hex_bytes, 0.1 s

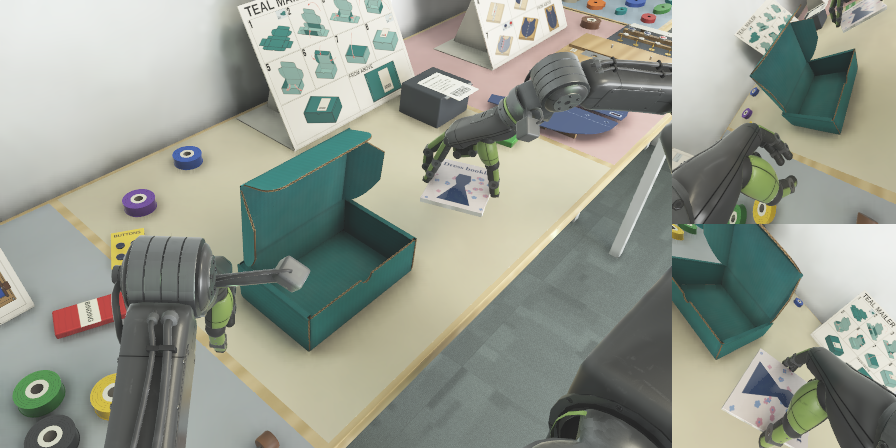R 214 558 771, -1 100 1, -91 -1 42, 95, tips 15 -9 124, 23 101 126, 6 101 125, -10 43 56, -22 42 51. L -128 540 441, 1 100 -1, 11 -1 -99, 21, tips 15 -29 124, 24 -65 126, 6 -65 125, -10 -40 66, -21 -40 59. Base. Camera 669, 1 65 76, 100 -2 0

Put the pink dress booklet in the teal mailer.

9118357FA7FD7FC916288800800800800800800800800800800800800800800800800800800800800800C6E800800800800800800800800800800800800800800800800800800
